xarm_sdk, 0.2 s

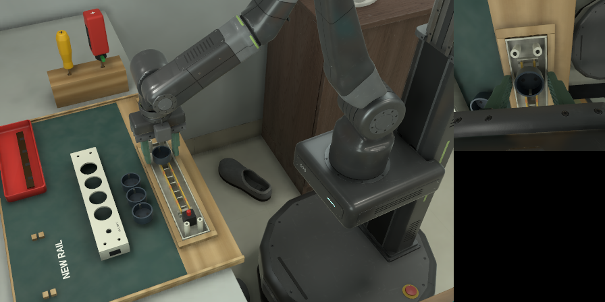R 534 -125 45, 0 0 -100, -100 8 0, 54. Camera 789 701 910, -32 -63 -71, -89 45 0
arm.set_servo_cartesian([534.0, -124.9, 45.2, 180.0, -0.1, -94.3])
arm.set_gripper_position(419)

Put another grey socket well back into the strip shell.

arm.set_servo_cartesian([533.6, -125.6, 47.4, 180.0, -0.1, -94.3])
